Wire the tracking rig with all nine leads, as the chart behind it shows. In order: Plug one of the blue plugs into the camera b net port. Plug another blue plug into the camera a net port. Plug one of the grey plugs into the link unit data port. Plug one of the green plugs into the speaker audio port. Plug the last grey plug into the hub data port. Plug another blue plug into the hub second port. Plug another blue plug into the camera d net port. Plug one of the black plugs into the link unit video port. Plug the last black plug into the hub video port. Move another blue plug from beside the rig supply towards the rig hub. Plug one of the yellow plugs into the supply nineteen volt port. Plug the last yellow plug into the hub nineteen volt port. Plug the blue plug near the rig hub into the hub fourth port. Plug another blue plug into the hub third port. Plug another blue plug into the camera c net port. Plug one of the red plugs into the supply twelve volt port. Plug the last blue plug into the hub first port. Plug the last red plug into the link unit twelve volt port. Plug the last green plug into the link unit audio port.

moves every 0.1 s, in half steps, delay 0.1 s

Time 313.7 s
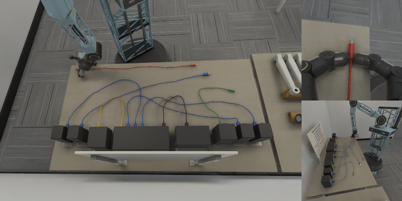C567 R359740409433574508501490600005t500484657i530624657m500512660r470624657e409574396

Ri500492506r500492506
Rt500515492i500492506m500476485r500492506
Ri500492506r500492506
Ri500492505m500476484r500492505
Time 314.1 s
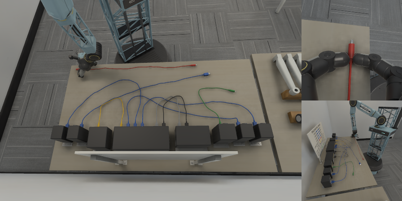C567 R359740409433574508501490599004t500484657i530613666m500512660r470613666e409574396

Ri500492505r500492505
Ri500492505r500492505
Ri500492504r500492505
Rr500493504
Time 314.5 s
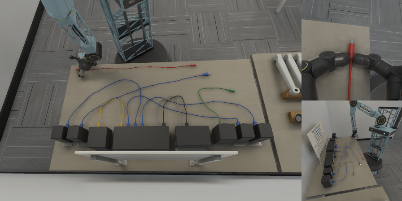C567 R359740409433574508501490599004t500484657i530605671m500512661r470605671e409574396

hold
Ri500495502
R499498501
R499494501r500498501
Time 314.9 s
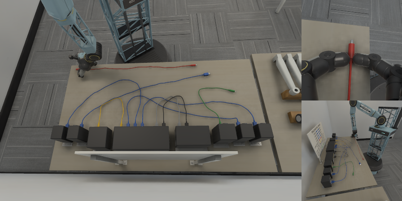C567 R359740409433574508501490599004t500484658i530597675m500512661r470599675e409574396

R500488500t500514491i500498501m500477484
R500484500t500510493i500497501m500482488r500497501
R501476499t500507496i500496502m500487492r500497501
R505466494500498500500t500506496i500498501m500488493
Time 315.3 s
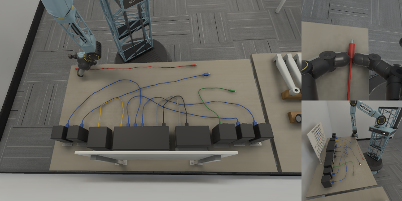C567 R359738410433574508501490599004t500485658i530594676m500512661r470597676e410572397

R521454470501488499500r500498501
R538448443503478500500i500501499r500499500
R551456422504470501500t500507496i500502499
R559470413504464501500
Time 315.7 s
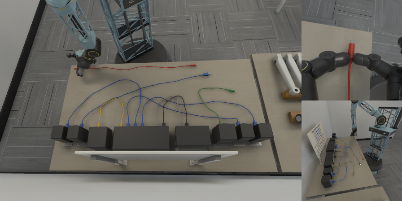C567 R365728400433574501489489599004t500484658i530593677m500512661r470593677e420560399

R560482409504460501500t500509495m500485491r500501499
R560488409503456500500t500510494m500483489
R560490411503456500500t500512493m500480487
R557490412504456501500t500513491m500478485
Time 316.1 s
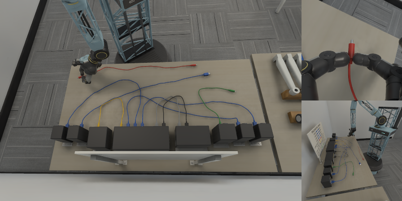C567 R377724383434574485463485592004t500484658i530594676m500512661r470594676e429558398

R557490412503454503500t500514491m500476484e520492499
R556490413501454501500
R554490415501454501500
R557490414501454501500m500476483
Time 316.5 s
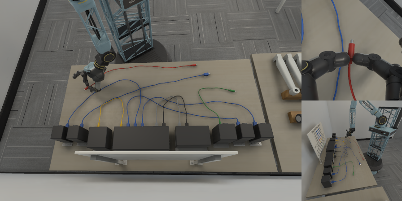C567 R390722363441574466435482574004t500484658i530594676m500512661r470594676e435556398

R559488413501456501500
R557488412501456501500
R558492410500456503500
R560498409500458503500
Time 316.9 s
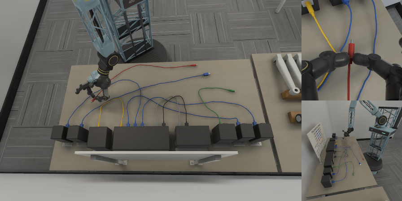C567 R403719343454574450414479547004t500484658i530594676m500512661r470594676e439555398

R560506406500462503500
R560516406500466503500
R542536425500476500500
R518558452499488499500
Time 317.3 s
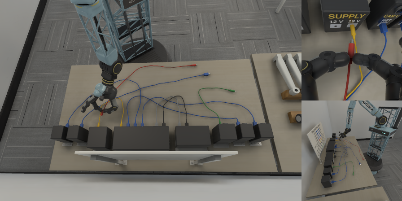C567 R417720323468573440405475521004t500484658i530594676m500512661r470594676e442558395

R501556474
R498540487
R497520492m500477484
R498508493t500511493i500498501m500482488r500498501
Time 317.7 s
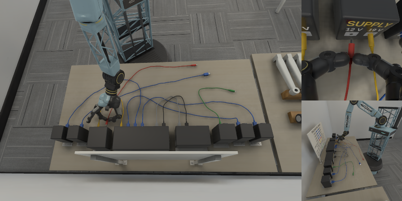C567 R419731315471573438404475516004t500484658i530594676m500512661r470594676e440569389

R498500493t500507495i500497502m500488492r500496502
Rt500507496i500498501m500489493r500498501
R500500500i500501500r500501500
hold
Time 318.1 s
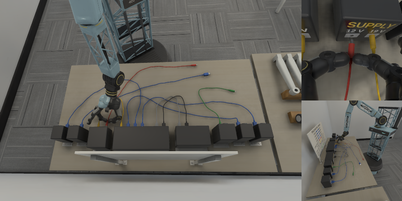C567 R419732314471573438404476516004t500484658i530592678m500512661r470592677e440570388

hold
R500498497500498500500
R500496494
R500496494500498500500
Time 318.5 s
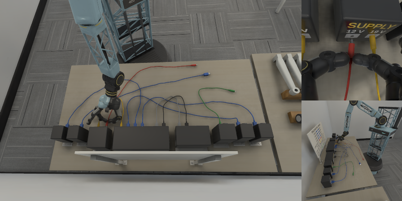C567 R419732313472573438404476515004t500484658i530594677m500512661r470594677e440570388

R500498494
R500500494
R500500494
R501500496
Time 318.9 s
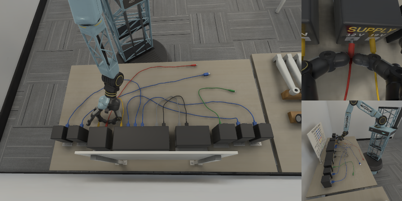C567 R419732312472573437404476514004t500484658i530594677m500512661r470594677e440570388

R498500496
R497500495
R494500495t500507495i500501499m500488493r500501500
R493498493t500509494m500485491
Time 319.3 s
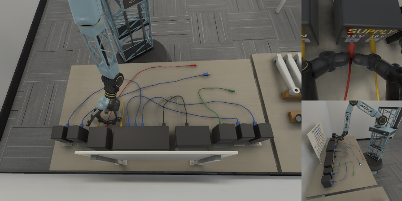C567 R419732312472573437404476514004t500484658i530594677m500512661r470594677e440571388

R492498491t500511493m500483489
R495498488t500512493m500481488
R496498486t500513492m500479486
R498498485t500515491m500477484
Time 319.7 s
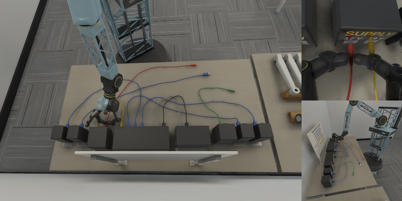C567 R418732310472573438404476514004t500484658i530595676m500512661r470595676e439571388

R496498483
R496500483
R496500483
R497500492
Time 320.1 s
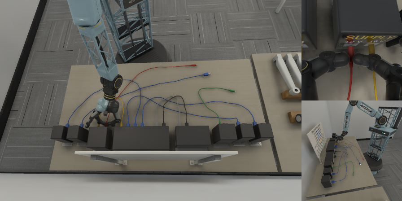C567 R418732309472573438404476514004t500484658i530595676m500512661r470595676e439571388

R499498501497500500500
R500498506
hold
hold
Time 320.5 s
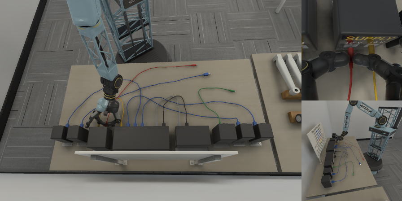C567 R418731309472572437404476514004t500484658i530595676m500511661r470595676e439571388

Rt500513492m500480487
Rt500505497m500491495
Rt500499500m500499500
Rm500501500
Rt500499500
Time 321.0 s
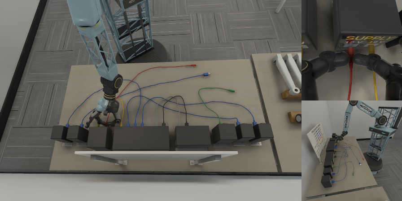C567 R418731309472572437404476514004t500484658i530595676m500511661r470595676e439571388

Rt500498500m500502500
R500500500t500497500m500503500
Rt500494500i500510495m500507500r500510495
Rt500497500i500519489r500517491
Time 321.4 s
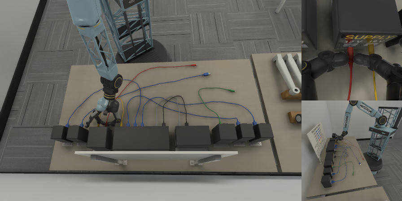C567 R418731309472572437404476515009t500482658i530595676m500514661r470595676e439571388

Ri500520488r500521487
Ri500518488m500501499r500518487
Ri500511492r500513490
Ri500508493r500508493
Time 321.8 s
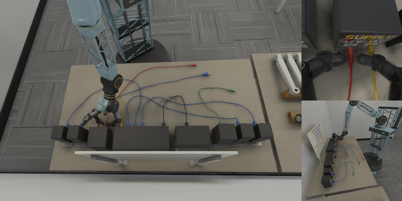C567 R418731309472572437404476515016t500479658i530618662m500519660r470618663e439571388

R498504509502496507500i500505496r500504496
R494510519502492513500r500502498
R497512516501494511500
R498510506
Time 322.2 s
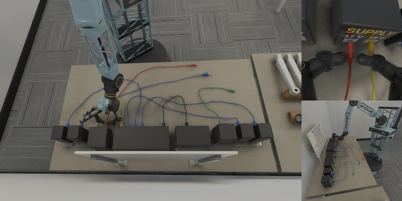C567 R417733312471571437405470511016t500479658i530625657m500518660r470624657e441572387

R500508500
hold
hold
Rt500501500m500499500
Rt500505500m500496500
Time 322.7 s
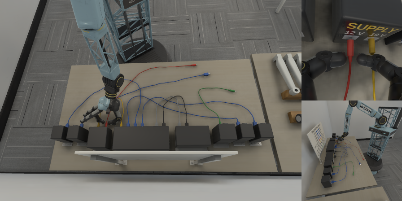C567 R417734312470571436405469511016t500479658i530625657m500518660r470624657e442574386

Rm500495500
Rt500505500m500495500
Rt500504500m500495500
Rt500499500m500495500
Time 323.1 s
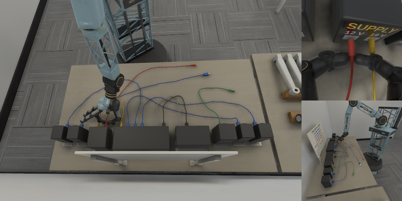C567 R417734312470571436405469511006t500484658i530625657m500513660r470624657e442574386

Rt500500499m500497499
Rt500506495i500497502m500489493r500495504
Rt500513492i500493506m500482487r500493506
Rt500516491i500492506m500478485r500492506
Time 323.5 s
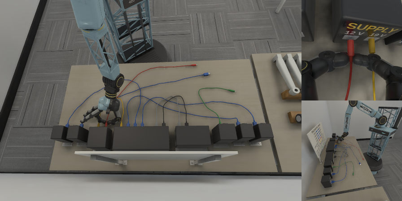C567 R417734312470571436405469511003t500484657i530622659m500510659r470622659e442574386

Rt500514492i500492506r500492506
R499498499t500514492i500492506m500479487r500492506
R498496496i500492505r500492505
R500496492i500492505r500492505
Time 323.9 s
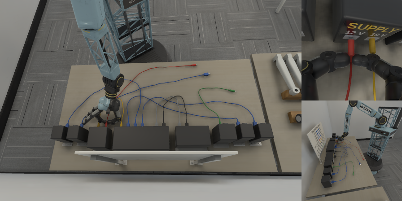C567 R417734312470571436405469510000t500486657i530613666m500509658r470612666e442574386

R498496487t500514492i500492505r500492505
R499494483i500492505r500492505
R499494480i500492505r500492505
R497496479i500493504r500492504
